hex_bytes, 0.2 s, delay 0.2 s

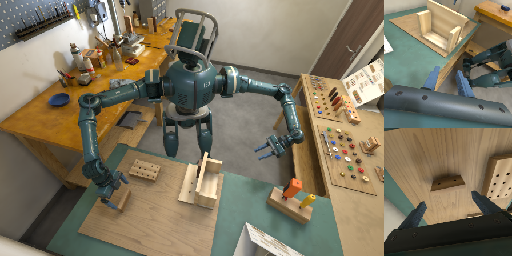R -285 857 356, 28 96 -5, 19 0 98, 110. L 398 818 573, -81 57 -16, -19 0 98, 40. Base. Camera 978, 4 74 67, 100 -5 0

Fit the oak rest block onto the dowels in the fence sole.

7967F680880DAC4801000800800800800800800A2A800800800
